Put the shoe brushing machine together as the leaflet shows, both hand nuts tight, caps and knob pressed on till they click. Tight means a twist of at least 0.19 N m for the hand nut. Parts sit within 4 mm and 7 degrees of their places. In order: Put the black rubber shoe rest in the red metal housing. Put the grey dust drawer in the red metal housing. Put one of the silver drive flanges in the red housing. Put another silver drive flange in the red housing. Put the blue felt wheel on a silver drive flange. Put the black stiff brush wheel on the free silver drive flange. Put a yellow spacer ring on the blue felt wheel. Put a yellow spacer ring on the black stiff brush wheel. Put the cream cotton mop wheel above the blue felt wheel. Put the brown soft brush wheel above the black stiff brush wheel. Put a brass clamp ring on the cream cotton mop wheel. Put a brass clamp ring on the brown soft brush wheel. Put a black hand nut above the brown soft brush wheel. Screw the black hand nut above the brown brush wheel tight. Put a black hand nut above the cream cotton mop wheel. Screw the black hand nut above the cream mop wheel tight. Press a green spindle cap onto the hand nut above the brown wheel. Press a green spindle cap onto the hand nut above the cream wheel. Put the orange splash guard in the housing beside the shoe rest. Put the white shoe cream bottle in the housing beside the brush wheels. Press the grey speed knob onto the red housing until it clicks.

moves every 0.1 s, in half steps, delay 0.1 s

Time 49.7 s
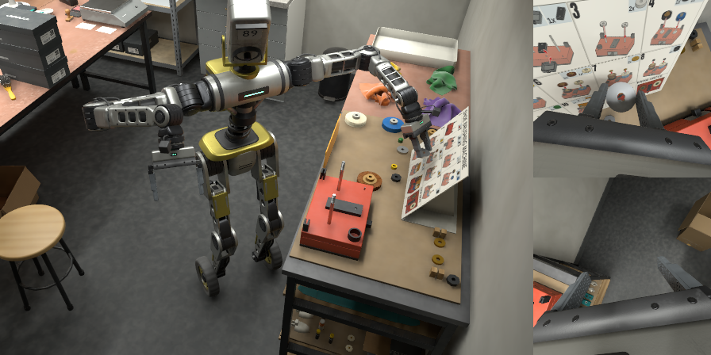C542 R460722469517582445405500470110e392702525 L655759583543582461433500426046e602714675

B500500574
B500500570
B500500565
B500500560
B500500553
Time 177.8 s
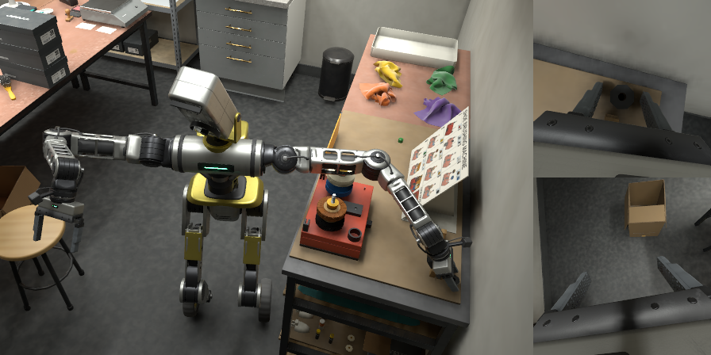C542 R364755452483582445405500530110e341735541 L662803467555582484473500404063e599745538

hold
L499500502500500500460
L500500500500500500460
L500500500500500500460
L500500500500500500490
L500498500500500500490
L500482500500500500490
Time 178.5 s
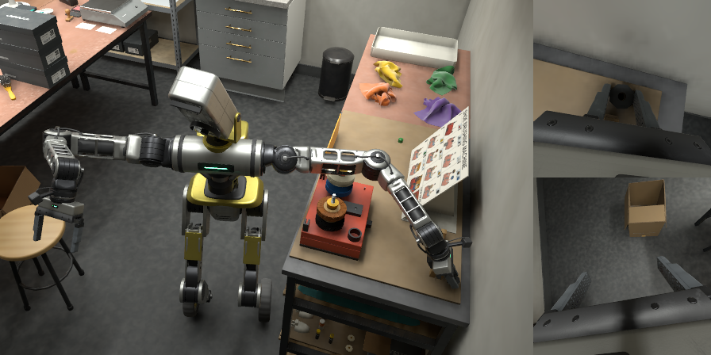C542 R364755452483582445405500530110e341735541 L662803467555582484473500404038e599745538

L498464499
L500450500
L500444500
L500452500
L500464500
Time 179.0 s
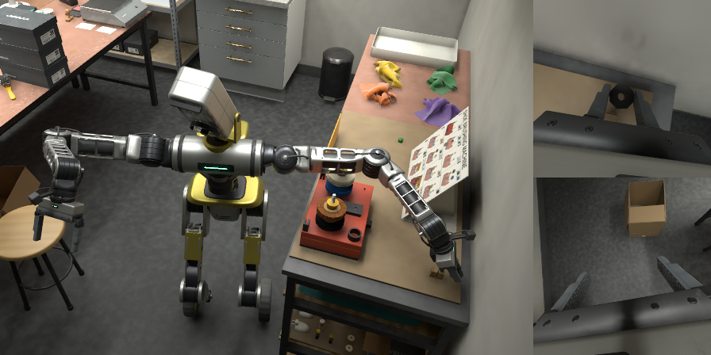C542 R364755452482582445405500530110e341735541 L662793467555582484473500404038e599743540

L500480500
hold
hold
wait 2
L500500500
R500492500e500494500 L500492500e499498497
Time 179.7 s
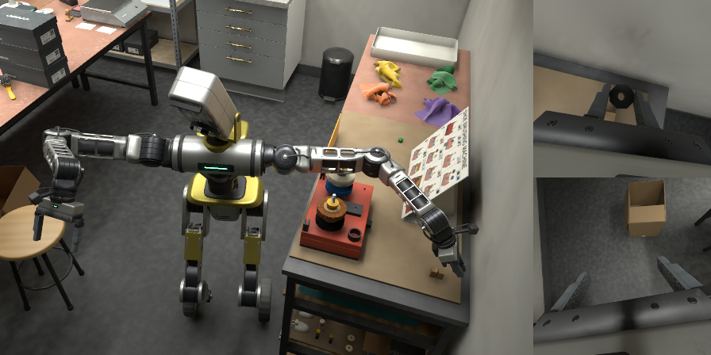C542 R364755452483582445405500530110e341735541 L662788467555582484473500404038e599743540

R500480500e500480500 L500480500e499486497
R500466500e500468500 L500466500e499472497
R500456500e501462498 L500454500e502464497
R500458500e501462498 L502458501e499466497
R500468500e500468500 L502468501e501468498
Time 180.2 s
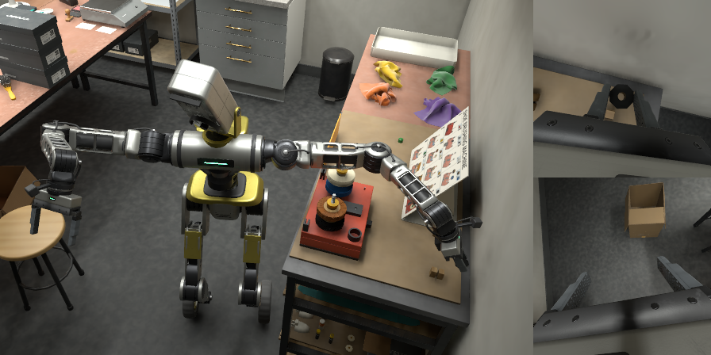C542 R365745452483582445405500530110e341726541 L662779467555582485473500404038e599736540

R500468500e498470499 L500470500e501470498
R500464500e500464500 L498462499e501464498
R500464500e500462500 L498462499e499462497
R500466500e500464500 L500468500e499464497
R500466500e500464500 L502466501e501464498
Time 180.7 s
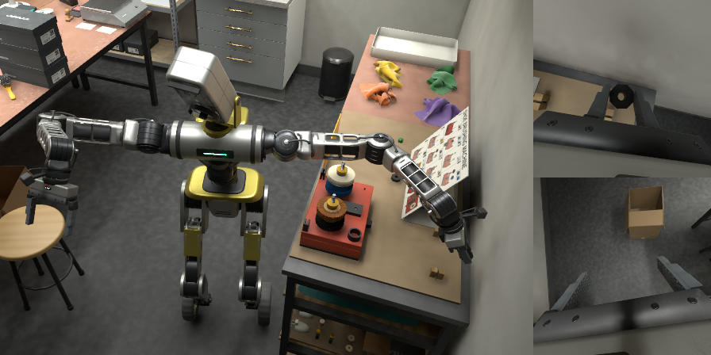C542 R365736452483582445405500530110e341717541 L662769467555582485473500404038e599727540

R500464500e500464500 L500464500e501464498
R500464500e500464500 L500464500e501464498
R500464500e500464500 L500464500e499464497
R500464500e500466500 L500464500e501464498
R500466500e500466500 L500466500e501466498
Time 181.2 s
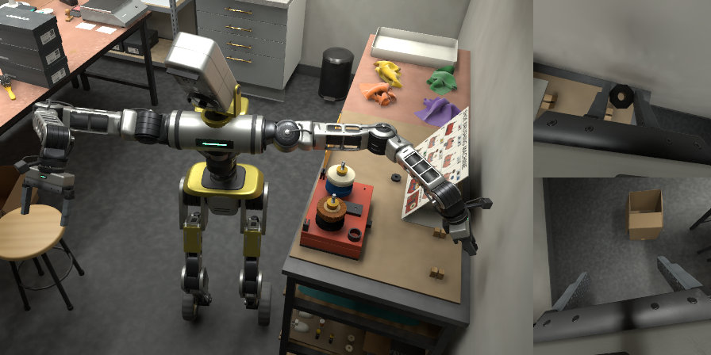C542 R365726452483582445405500530110e341707541 L662759467555582485473500404038e599717540

R498474499e499468502 L500472500e500466500
R500486500e498478503 L500486500e500472500
hold
R500500500
hold
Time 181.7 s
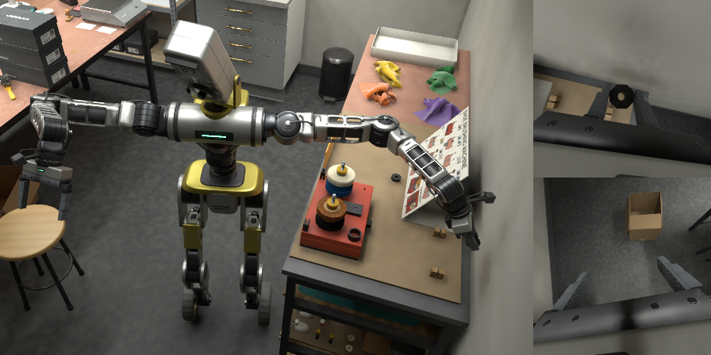C542 R364723452483582445405500530110e341703541 L662756467555582485473500404038e599711540

hold
L474496492500508500500
L445494481500518500500
L421492474502524501500
L408492471502530501500
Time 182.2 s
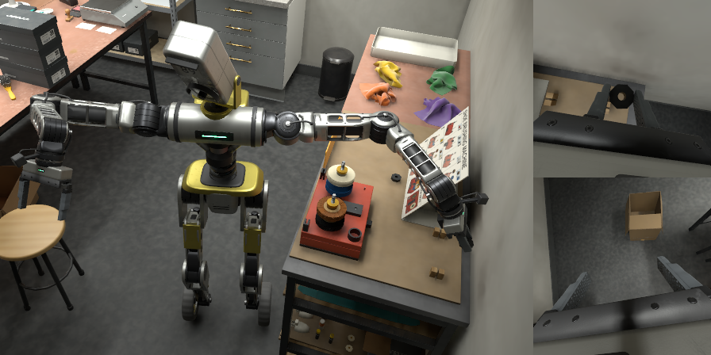C542 R364722452482582445405500530110e341702541 L652755463553582479462500407038e599709543

L403492467500532500500
L405492468500530500500
L421494474501526503500
L442496482501520503500
L469496488
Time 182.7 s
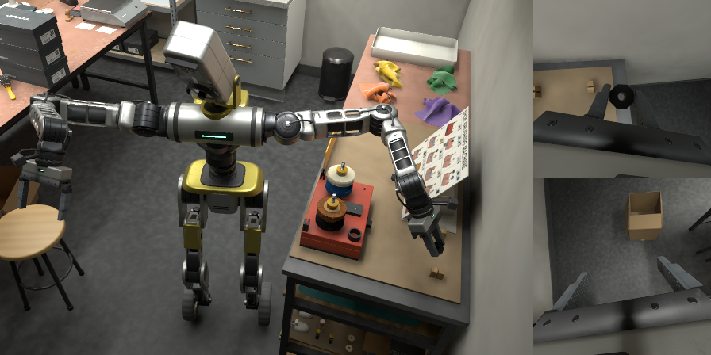C542 R364722452482582445405500530110e341702541 L629753456546582466440500420038e599706547

L491498496
hold
hold
B500500499
B500500489
B500500472
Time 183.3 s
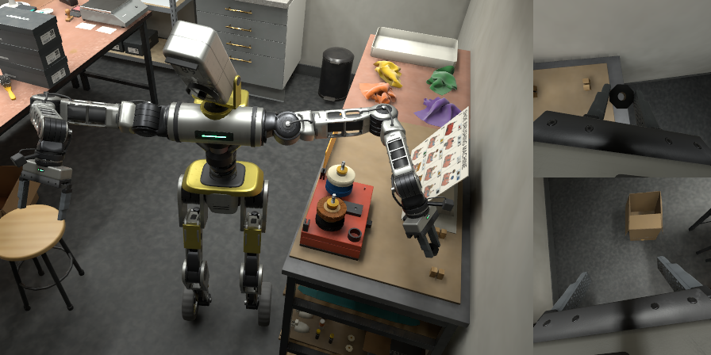C542 R363722453482582446405500532110e341702543 L627753454545582465438500421038e599706545

R497500501 L498500499 B500500455
R496502502 L497498498 B500500445
L497498498 B500500444
L498500499500502500500 B500500452
B500500468
